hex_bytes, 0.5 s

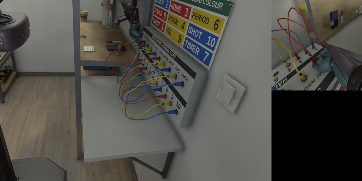R 80 331 1086, 69 71 -18, -31 50 81, 2, tips 17 35 124, 16 59 127, 7 46 63, -10 43 55, -22 42 51. Base. Camera 607, 7 51 86, 99 -13 0

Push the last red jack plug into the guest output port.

7E47FC81A821805809FFF8048AC79782C74E78C800800800800800800800800800800800800
